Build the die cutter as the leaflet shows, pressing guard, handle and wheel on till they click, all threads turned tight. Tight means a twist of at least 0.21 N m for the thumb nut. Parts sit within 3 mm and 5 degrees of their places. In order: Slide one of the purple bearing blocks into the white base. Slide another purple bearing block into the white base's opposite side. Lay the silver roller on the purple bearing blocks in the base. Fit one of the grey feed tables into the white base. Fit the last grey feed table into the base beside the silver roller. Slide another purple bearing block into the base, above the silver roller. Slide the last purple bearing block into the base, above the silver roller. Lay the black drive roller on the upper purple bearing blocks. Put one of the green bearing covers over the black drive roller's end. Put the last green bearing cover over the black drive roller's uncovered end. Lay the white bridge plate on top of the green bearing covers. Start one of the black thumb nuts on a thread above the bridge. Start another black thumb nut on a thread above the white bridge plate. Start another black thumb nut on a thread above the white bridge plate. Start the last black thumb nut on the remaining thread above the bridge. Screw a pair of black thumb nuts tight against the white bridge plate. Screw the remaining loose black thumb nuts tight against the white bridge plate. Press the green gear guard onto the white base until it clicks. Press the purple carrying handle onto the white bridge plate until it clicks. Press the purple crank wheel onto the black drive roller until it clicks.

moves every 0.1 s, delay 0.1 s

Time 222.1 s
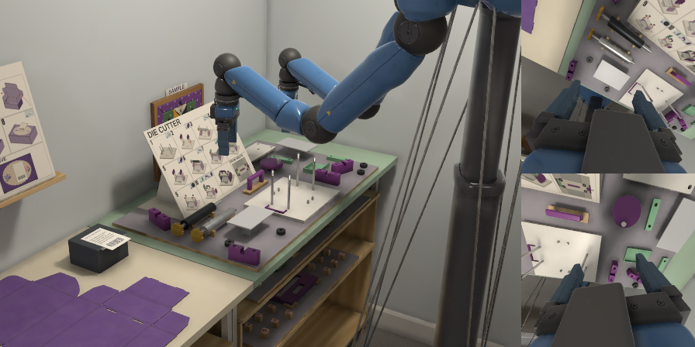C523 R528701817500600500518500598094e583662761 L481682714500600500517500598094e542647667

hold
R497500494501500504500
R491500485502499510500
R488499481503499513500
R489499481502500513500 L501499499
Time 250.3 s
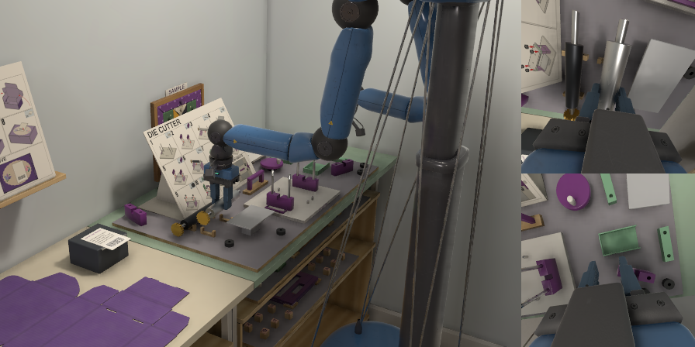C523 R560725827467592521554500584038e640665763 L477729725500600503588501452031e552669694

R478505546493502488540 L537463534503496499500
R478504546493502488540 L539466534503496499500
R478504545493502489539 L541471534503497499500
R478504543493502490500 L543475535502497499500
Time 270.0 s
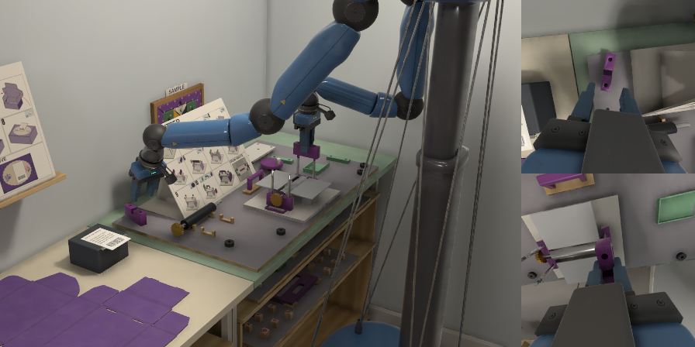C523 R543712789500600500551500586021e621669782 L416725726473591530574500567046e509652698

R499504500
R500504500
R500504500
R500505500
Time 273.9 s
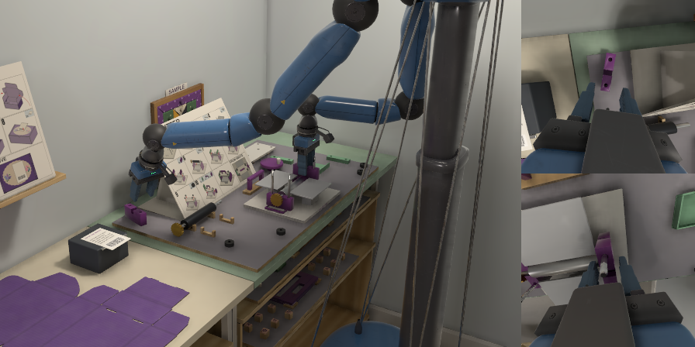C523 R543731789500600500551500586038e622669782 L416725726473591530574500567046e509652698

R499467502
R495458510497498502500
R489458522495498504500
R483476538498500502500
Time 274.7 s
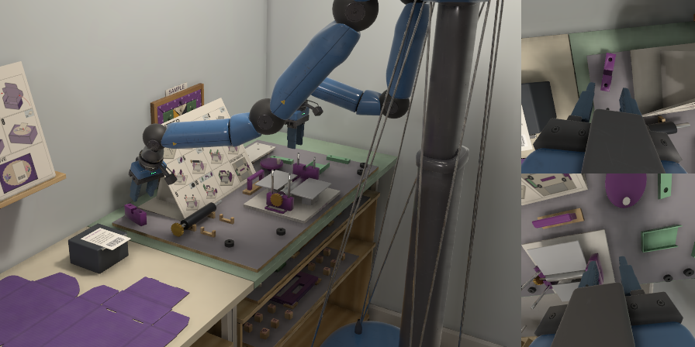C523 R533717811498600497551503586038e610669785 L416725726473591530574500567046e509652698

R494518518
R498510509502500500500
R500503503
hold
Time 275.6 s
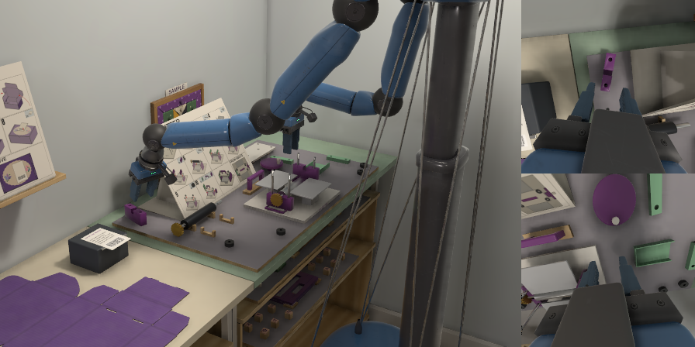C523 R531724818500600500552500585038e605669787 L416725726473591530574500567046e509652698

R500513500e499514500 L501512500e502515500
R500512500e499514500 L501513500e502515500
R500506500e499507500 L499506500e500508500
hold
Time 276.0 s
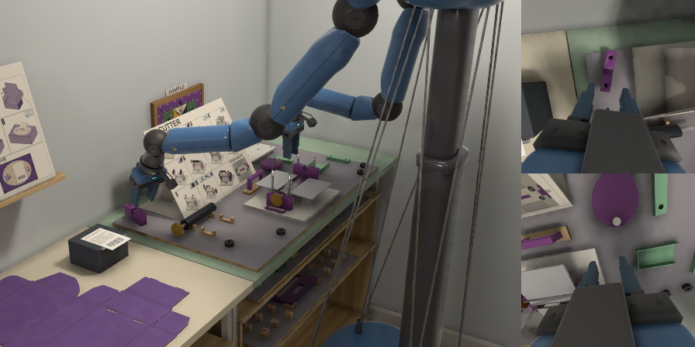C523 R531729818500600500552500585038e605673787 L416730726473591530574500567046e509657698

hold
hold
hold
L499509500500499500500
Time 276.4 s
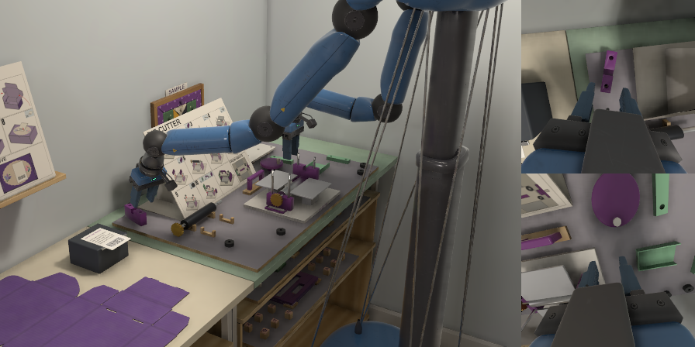C523 R531729817500600500552500585038e605674787 L416730726473591530574500567046e509657698

L498518501
L498522501500500500500
L498521500500500500460
L499518500500500500460
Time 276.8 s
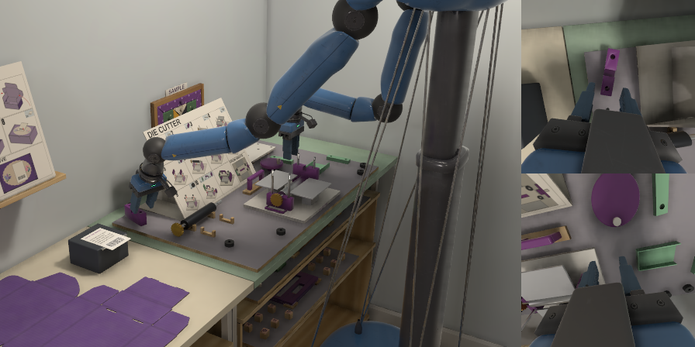C523 R531729817500600500552500585038e605674787 L415737727473591530574500567046e505655698

L500513500500500500460
L501507500
hold
L500499500500500500465
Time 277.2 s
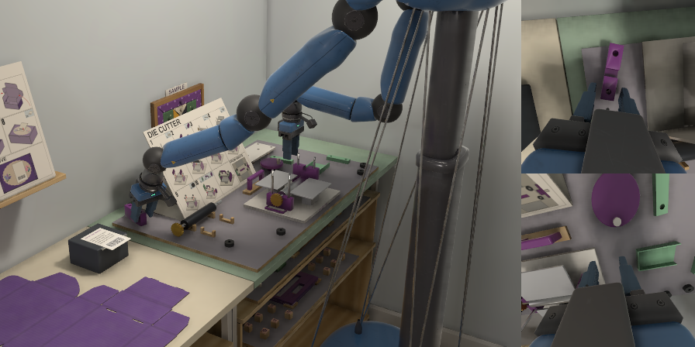C523 R531729817500600500552500585038e605674787 L415743727473591530574500567034e500650699

hold
hold
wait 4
R500497500 L500498500e501498500
R500492500e499492500 L500492500e501493500
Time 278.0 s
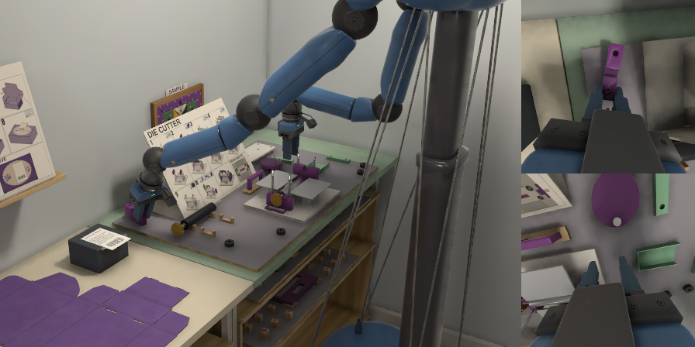C523 R531729817500600500552500585038e605674787 L415743727473592530574500567021e500650699

R500487500e499486500 L500487500e501488500
R500487500e499486500 L501487500e501487500
R501493500e500491500 L501492500e501492500
Le501498500
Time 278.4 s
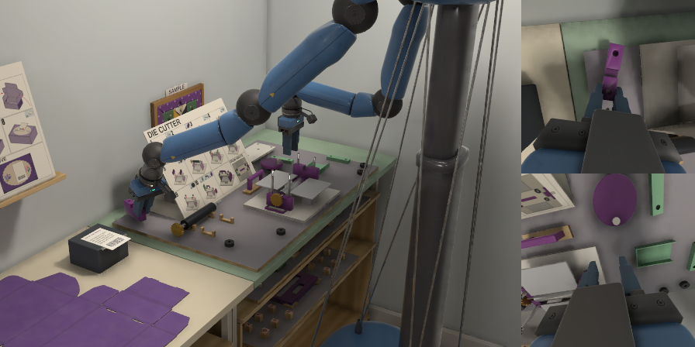C523 R531724818500600500552500585038e605669787 L415739727473591530574500567021e500645699

hold
hold
hold
L501487499500498501500
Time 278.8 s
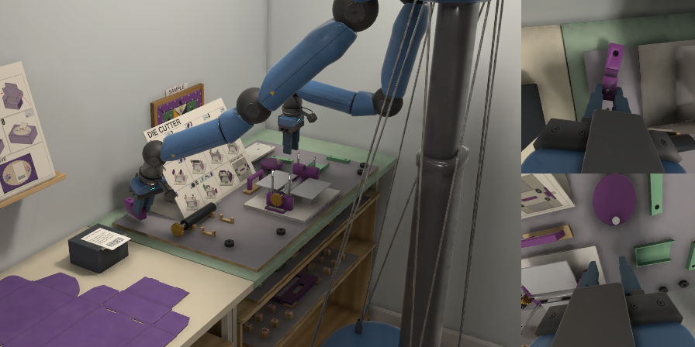C523 R531724818500600500552500585038e605669787 L415738727473592530574500567021e500645699

L502475499500496501500
L508471498500494501500
L516471496499493501500
L524472494499492501500
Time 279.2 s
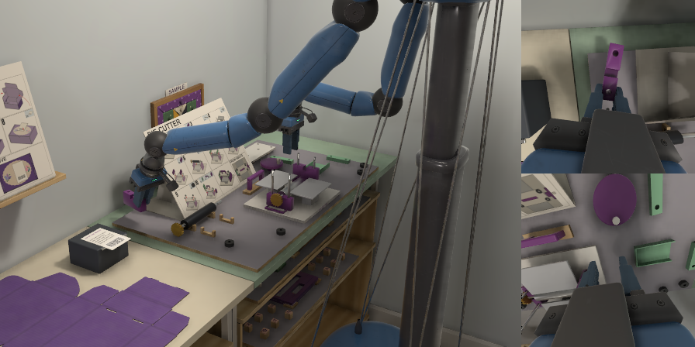C523 R531724818500600500552500585038e605669787 L416729726470591528570501571021e510653698

L529472493500491500500
L539471493500492500500
L549470493499493500500
L556473496499495500500
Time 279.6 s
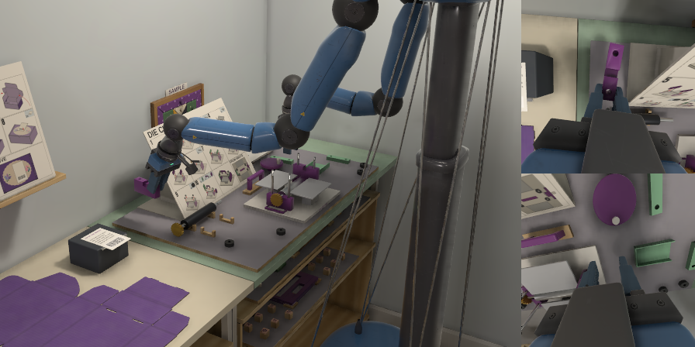C523 R531724818500600500552500585038e605669787 L429717723466591523560502580021e528663696

L559476501500496500500
L560481506
L560485510500499499500
L560489514500499499500
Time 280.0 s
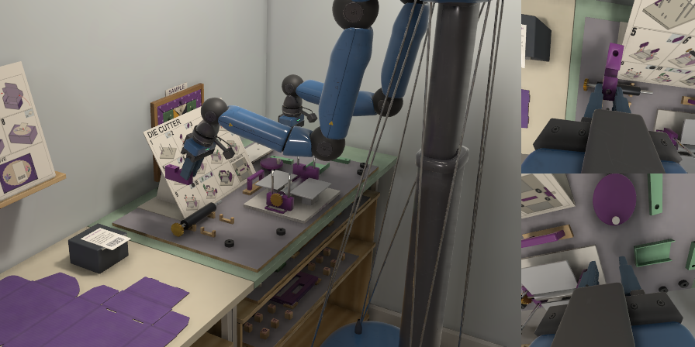C523 R531724818500600500552500585038e605669787 L455706723464591520555503583021e552669693

L560492518
L561495520
L561497521501500500500
L560499523
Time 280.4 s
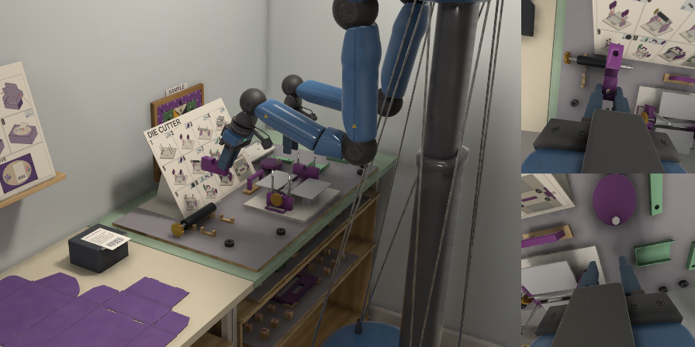C523 R531724818500600500552500585038e605669787 L481702730464591519554503584021e572669685

L559501523
L558503523501500499500
L556504523502500499500
L551505522502500499500
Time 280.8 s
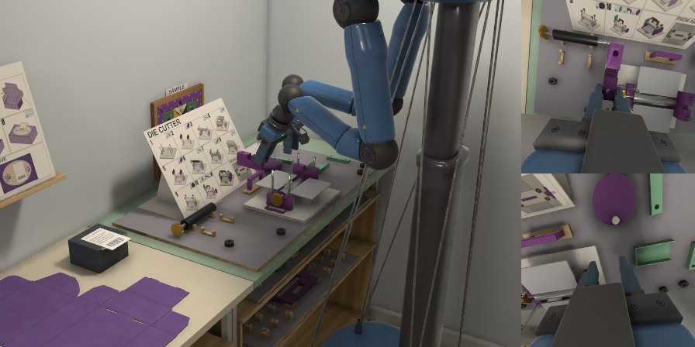C523 R531724818500600500552500585038e605669787 L508701739464591519553503585021e580665669

L544508519501499498500
L531512513501499498500
L518515508501499499500
L508511504
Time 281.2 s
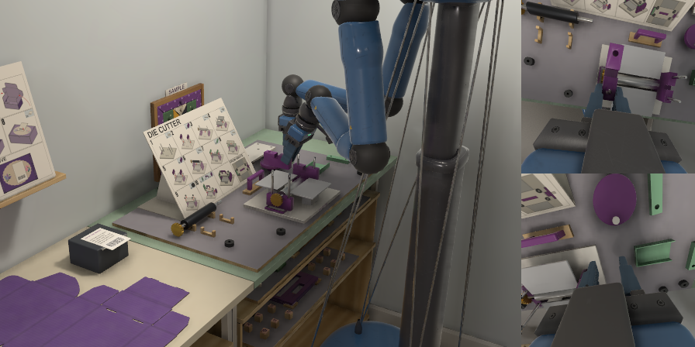C523 R531724817500600500552500585038e605669787 L526705747465591521552501586021e572664660

hold
hold
hold
L500501501
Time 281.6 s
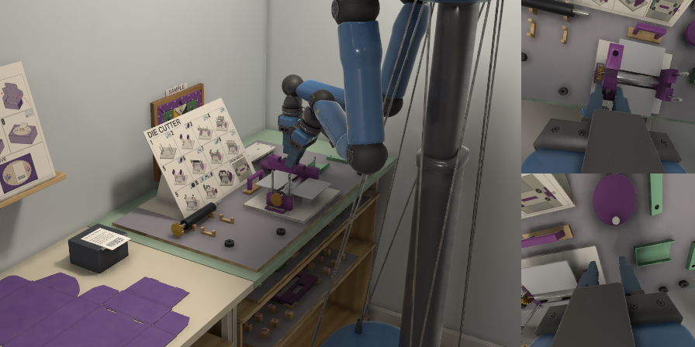C523 R531724818500600500552500585038e605669787 L528707748465591521551500586021e571664660

L500502501
L500503501
L500504500
L500505500
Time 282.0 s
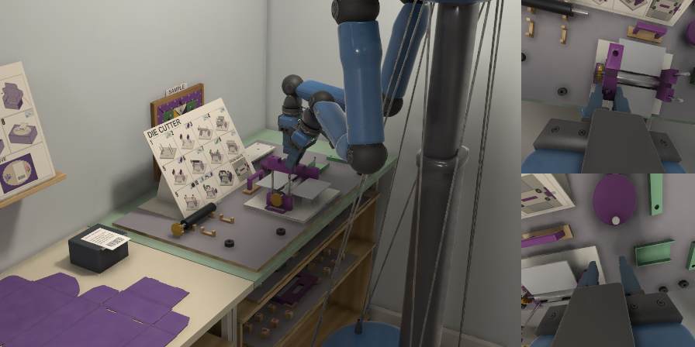C523 R531724818500600500552500585038e605669787 L528709748465591521551500586021e571664660

L501505500
L501504500
L500504500
L500505500
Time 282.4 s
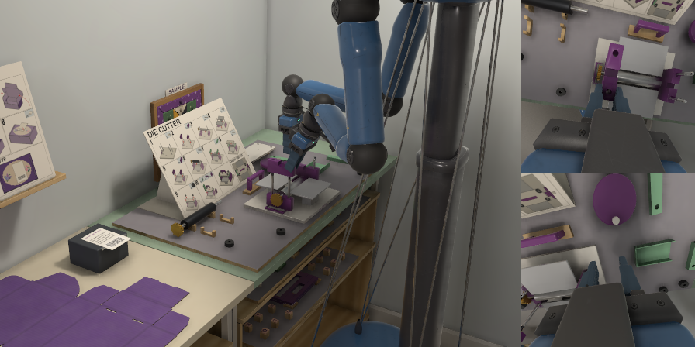C523 R531724818500600500552500585038e605669787 L528711748465591521551500586021e571664660

L500505500
L500504500
L500504500
L501504499
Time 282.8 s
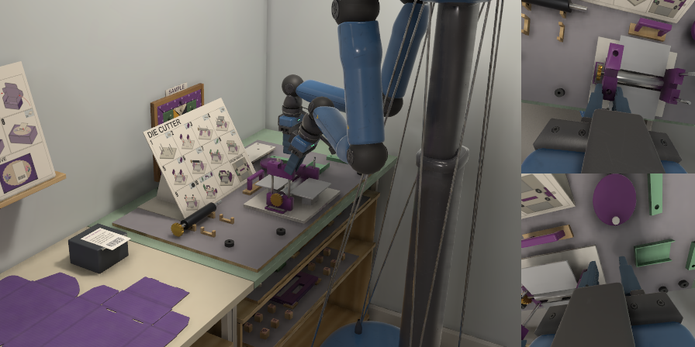C523 R531724818500600500552500585038e605669787 L528713748465591521551500586021e571664659

L501504499
L500504500
hold
hold
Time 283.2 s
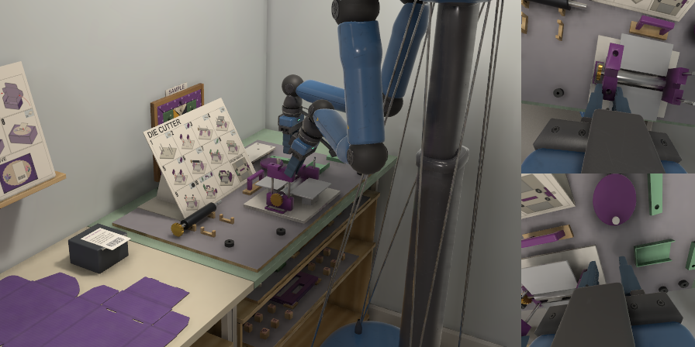C523 R531724818500600500552500585038e605669787 L528715748465591521551500586021e571664659

hold
L500506500
L500513500
L500518499
L500520499
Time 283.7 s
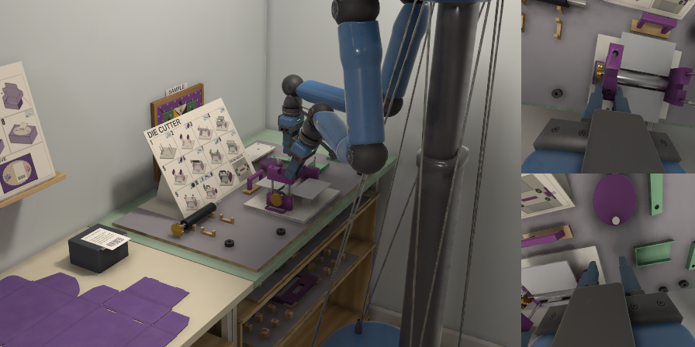C523 R531724818500600500552500585038e605669787 L528718748465591521551500586021e571664659

L500520499
L500517500500500500517
L500514500
L500510500
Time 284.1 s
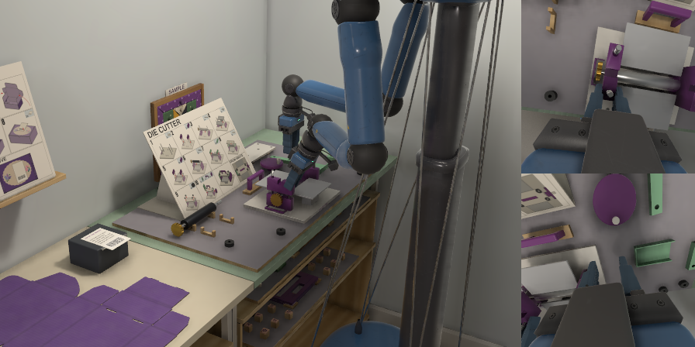C523 R531724818500600500552500585038e605669787 L528727748465591521551500586021e571664660

L500505500
hold
hold
hold
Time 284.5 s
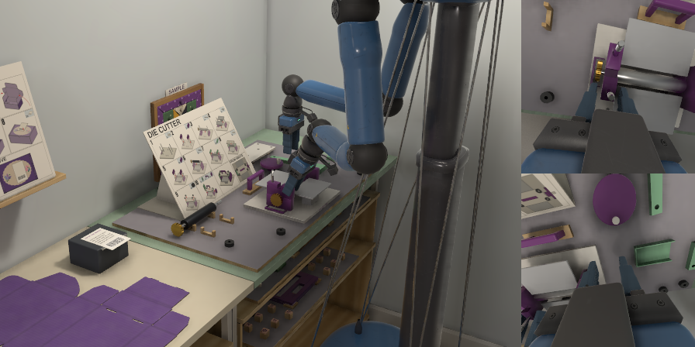C523 R531724818500600500552500585038e605669787 L528730748465591521551500586038e571664660

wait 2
L505486497
L510472493500503499500
L506470489496515497500
L499473486493527495500
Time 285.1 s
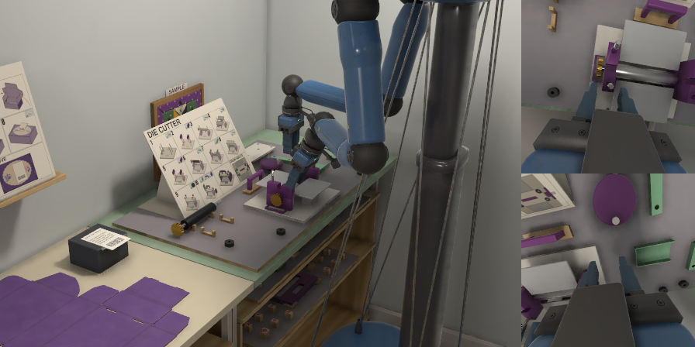C523 R531724818500600500552500585038e605669787 L530722746467592522556500583038e571663657

L488479485492530495500
L476487485492528496500
L469492485492526497500
L460497484492527498500
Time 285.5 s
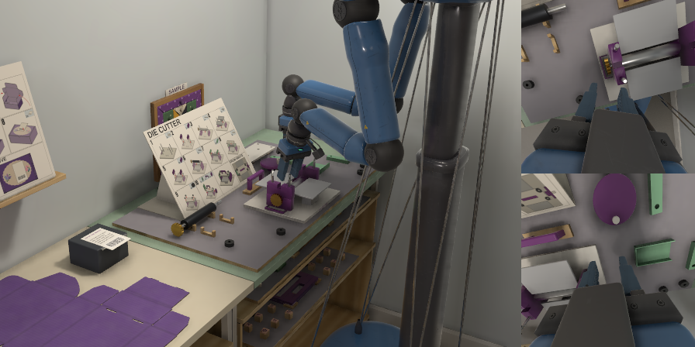C523 R531724817500600500552500585038e605669787 L523714739484596521585503552038e582663662

L450504484491528499500
L444510485491527499500
L443514488491525499500
L444516491491524500500
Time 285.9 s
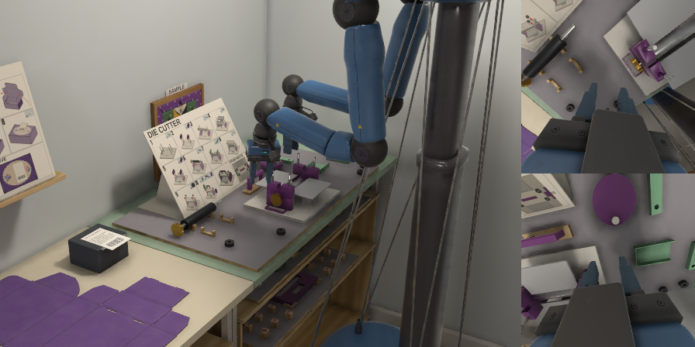C523 R531724818500600500552500585038e605669787 L501716733494599514599505513038e575668682

L445518493492524500500
L445519494493524500500
L446519495494523500500
L451517496495521500500
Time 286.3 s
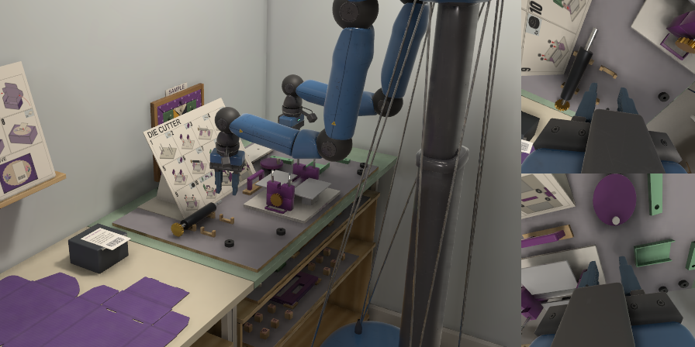C523 R531724818500600500552500585038e605669787 L477724729498600505597503476038e554669694

L458514497496519500500
L466511499497515500500
L475508500498511500500
L487504500499507501500
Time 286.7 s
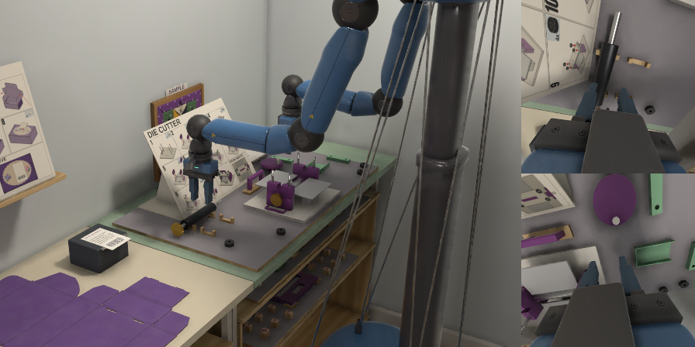C523 R531724818500600500552500585038e605669787 L460730728501600501588500452038e536665700

hold
hold
hold
hold
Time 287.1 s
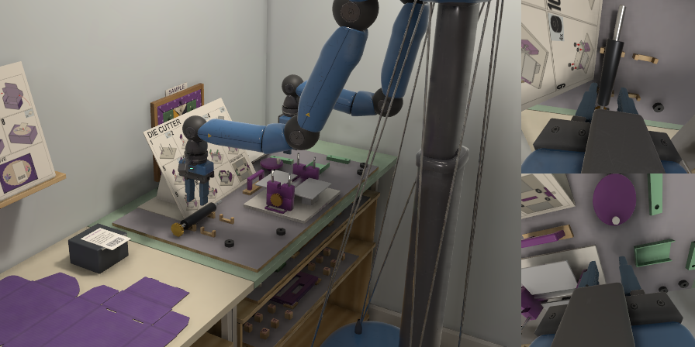C523 R531724818500600500552500585038e605669787 L458731728500600500586500449038e532664701

L499500501
hold
L500500501
hold
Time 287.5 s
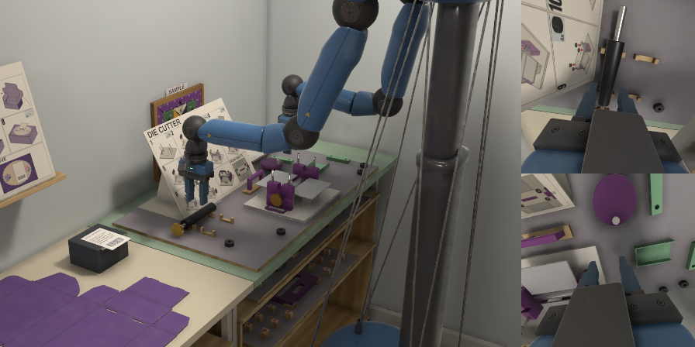C523 R531724818500600500552500585038e605669787 L457731729500600500586500449038e532664701

hold
hold
L500510499
L500521498
L500524499
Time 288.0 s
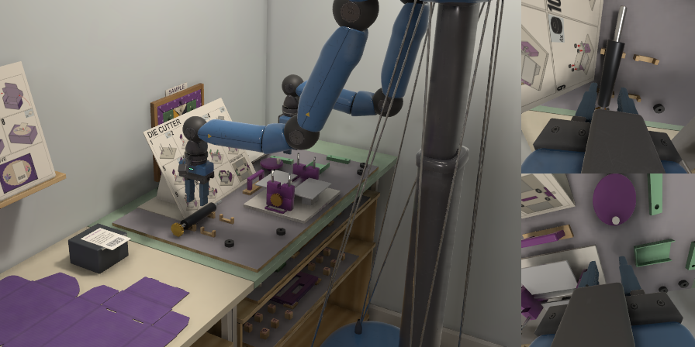C523 R531724818500600500552500585038e605669787 L457733729500600500586500449038e532664701

L500522499
L500518500
L500513500500500500462
L500508500
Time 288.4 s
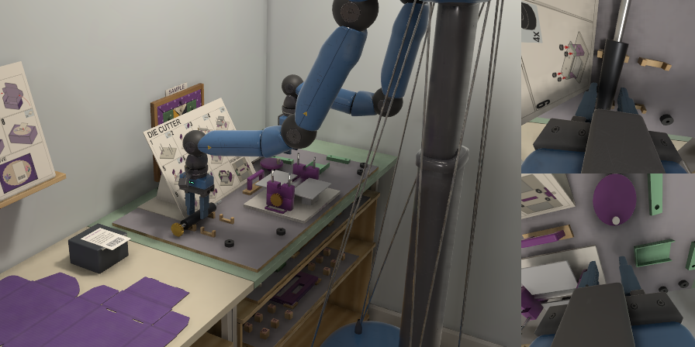C523 R531724818500600500552500585038e605669787 L457743728500600500586500449038e530663702

hold
hold
L500500500
hold
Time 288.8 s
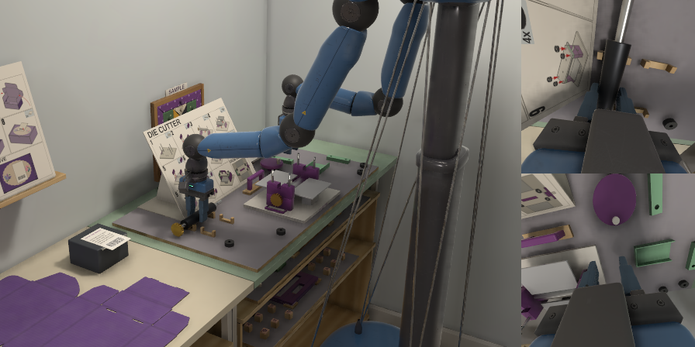C523 R531724818500600500552500585038e605669787 L457745728500600500586500449031e529663702

hold
hold
hold
R501503515500498500500 L503486501
R502507531500497500508 L507472503
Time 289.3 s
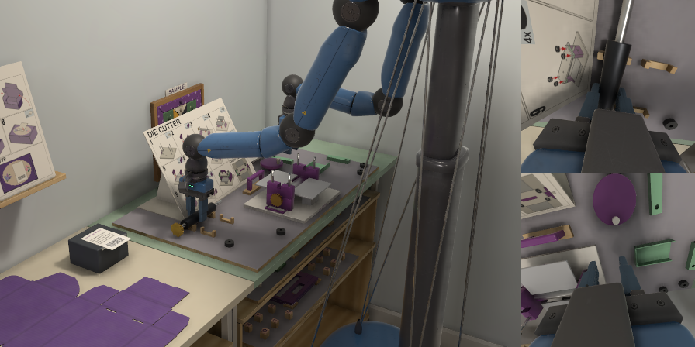C523 R531724818500600500551500586038e605669787 L457744728500600500586500449031e529663702

R503510543500497500500 L517462511
R505512549500496500500 L529458518
R505511548500496500500 L537459521
R504510542500497500500 L539462522
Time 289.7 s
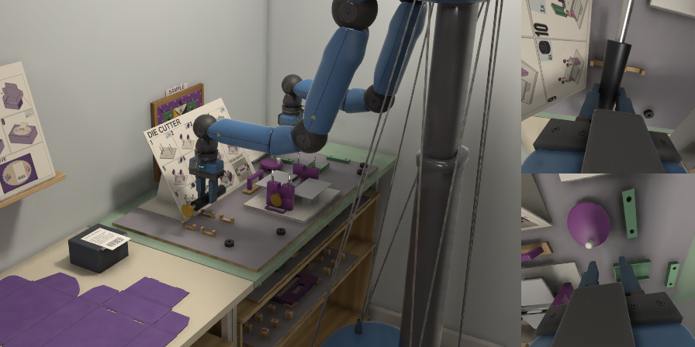C523 R532729838500600500547500588042e600667793 L467729733500600500586500449031e538666700

R503508533501498500500 L541465523
R502505524501498500500 L542467523
R501502512 L544470523
R501500503 L546473524
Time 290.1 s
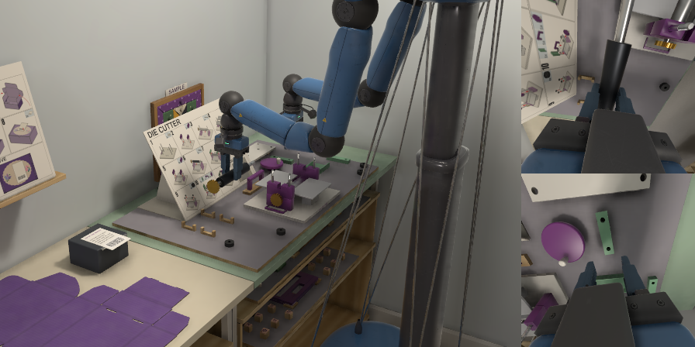C523 R533732851500600500544500590046e595665801 L485715743500600500586500449031e549669698

L547477525
L549482526
L549488527
L549494529
